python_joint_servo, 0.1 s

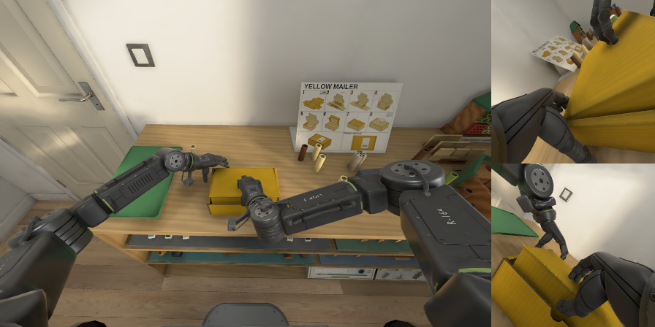R joints 71 28 -110 122 -4 -79 107, 455 11 108, 38 18 -91, 90 18 41, 39, tips 14 11 105, 18 61 105, 4 64 105, -10 61 102, -23 59 92. L joints 45 39 -59 84 78 -40 -29, 574 112 58, 12 -17 -98, -55 81 -21, 81, tips 12 11 103, 18 -89 104, 3 -90 105, -10 -90 102, -24 -88 86. Torso joints 806. Base. Head 0 49. Camera 132 0 624, 66 0 -75, 0 -100 0
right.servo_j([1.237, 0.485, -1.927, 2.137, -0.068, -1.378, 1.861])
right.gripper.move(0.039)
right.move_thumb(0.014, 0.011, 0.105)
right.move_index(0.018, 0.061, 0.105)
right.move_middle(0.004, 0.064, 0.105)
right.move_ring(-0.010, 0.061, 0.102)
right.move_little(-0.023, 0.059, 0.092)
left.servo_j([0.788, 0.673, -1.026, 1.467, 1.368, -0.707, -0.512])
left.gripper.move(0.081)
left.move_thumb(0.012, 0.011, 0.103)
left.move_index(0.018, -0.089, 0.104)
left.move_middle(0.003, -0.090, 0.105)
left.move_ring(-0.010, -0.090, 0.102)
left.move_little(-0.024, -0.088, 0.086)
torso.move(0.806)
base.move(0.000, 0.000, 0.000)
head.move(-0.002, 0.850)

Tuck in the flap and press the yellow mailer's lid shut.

right.servo_j([1.238, 0.501, -1.923, 2.151, -0.023, -1.367, 1.850])
right.move_thumb(0.014, 0.011, 0.104)
right.move_index(0.018, 0.062, 0.105)
right.move_middle(0.004, 0.065, 0.105)
right.move_ring(-0.010, 0.062, 0.102)
right.move_little(-0.023, 0.060, 0.092)
left.servo_j([0.789, 0.673, -1.027, 1.467, 1.366, -0.707, -0.510])
left.move_thumb(0.012, 0.010, 0.103)
left.move_middle(0.003, -0.090, 0.106)
left.move_little(-0.023, -0.087, 0.087)
head.move(-0.003, 0.847)
